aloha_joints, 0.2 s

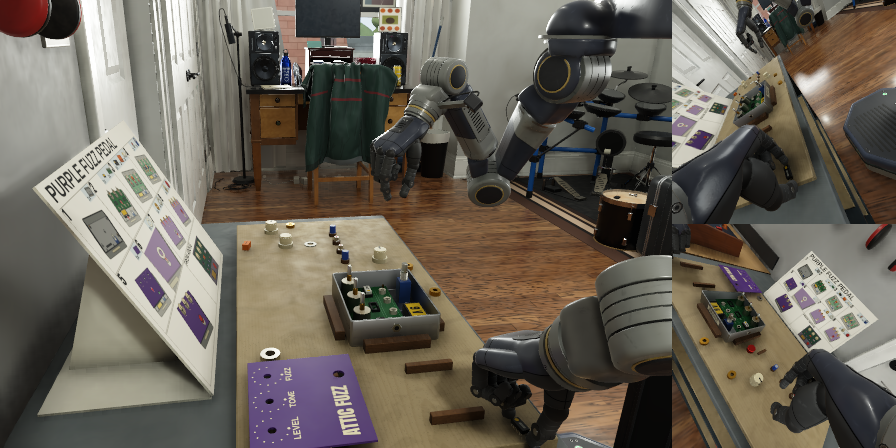R joints 67 38 -56 128 50 -101 1, 397 -215 133, 2 1 -100, 91 42 3, 11, tips 15 28 124, 15 66 126, 6 44 74, -10 41 66, -21 39 60. L joints 80 53 -79 91 93 -89 -72, 398 278 28, -1 -8 -100, -16 98 -7, 14, tips 15 -26 124, 15 -66 126, 6 -44 74, -10 -40 66, -21 -39 60. Torso joints 486. Base. Camera 669 680 405, -17 -93 -34, -99 17 1
[1.388, 0.928, -1.372, 1.594, 1.623, -1.561, -1.258, 0.15, 0.015, -0.026, 0.124, 0.015, -0.066, 0.126, 0.006, -0.044, 0.074, -0.010, -0.040, 0.066, -0.021, -0.039, 0.060, 1.163, 0.657, -0.984, 2.241, 0.877, -1.755, 0.019, 0.12, 0.015, 0.028, 0.124, 0.015, 0.066, 0.126, 0.006, 0.044, 0.074, -0.010, 0.041, 0.066, -0.021, 0.039, 0.060, 0.486, 0.000, 0.000, 0.000]

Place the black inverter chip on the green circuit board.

[1.390, 0.923, -1.373, 1.593, 1.620, -1.558, -1.265, 0.16, 0.015, -0.026, 0.124, 0.014, -0.069, 0.126, 0.007, -0.044, 0.074, -0.010, -0.040, 0.067, -0.021, -0.039, 0.060, 1.162, 0.658, -0.983, 2.241, 0.877, -1.755, 0.020, 0.12, 0.015, 0.028, 0.124, 0.015, 0.066, 0.125, 0.007, 0.044, 0.074, -0.010, 0.040, 0.066, -0.021, 0.039, 0.060, 0.486, 0.000, 0.000, 0.000]
